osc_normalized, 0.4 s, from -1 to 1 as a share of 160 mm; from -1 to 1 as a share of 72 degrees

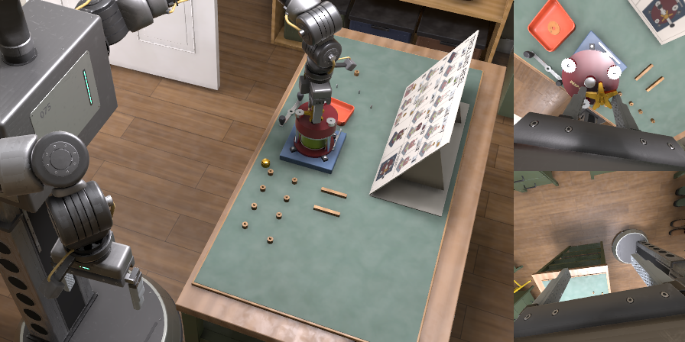R 440 -371 458, 0 0 -100, -99 -10 0, 110. L 550 434 182, 0 0 -100, 50 -87 0, 47. Base. Camera 868 -813 1418, -23 61 -76, 93 37 2

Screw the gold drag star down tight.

[0.000, 0.000, 0.000, 0.000, 0.000, 0.000, -1.00, 0.016, 0.000, -0.001, 0.001, 0.000, -0.493, 0.30, 0.000, 0.000, 0.000]
